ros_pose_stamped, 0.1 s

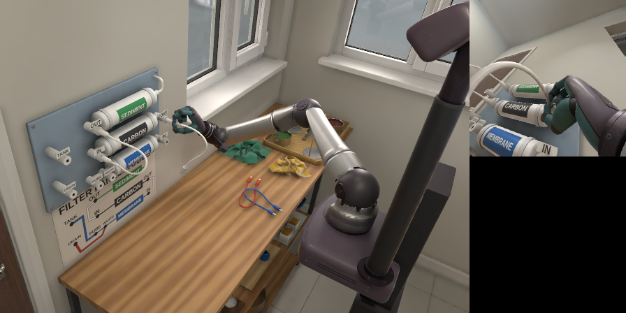R 702 9 417, 53 85 0, -1 0 100, 0, tips 18 36 105, 19 53 106, 6 45 63, -10 42 56, -22 42 51. Camera -38 939 1108, 38 -73 -57, -85 -51 9
pose: {position: {x: 0.7018, y: 0.0085, z: 0.4170}, orientation: {x: 0.192, y: 0.680, z: 0.679, w: 0.198}}
gripper: {position: 0.0000}
thumb: {thumb_x: 0.0180, thumb_y: 0.0362, thumb_z: 0.1048}
index: {index_x: 0.0194, index_y: 0.0525, index_z: 0.1062}
middle: {middle_x: 0.0064, middle_y: 0.0451, middle_z: 0.0628}
ring: {ring_x: -0.0103, ring_y: 0.0423, ring_z: 0.0560}
little: {little_x: -0.0219, little_y: 0.0418, little_z: 0.0507}

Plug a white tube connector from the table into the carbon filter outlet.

pose: {position: {x: 0.7080, y: 0.0091, z: 0.4180}, orientation: {x: 0.194, y: 0.680, z: 0.678, w: 0.199}}
thumb: {thumb_x: 0.0208, thumb_y: 0.0569, thumb_z: 0.0923}
index: {index_x: 0.0233, index_y: 0.0345, index_z: 0.0937}
middle: {middle_x: 0.0064, middle_y: 0.0444, middle_z: 0.0628}
ring: {ring_x: -0.0107, ring_y: 0.0425, ring_z: 0.0559}
little: {little_x: -0.0212, little_y: 0.0411, little_z: 0.0514}
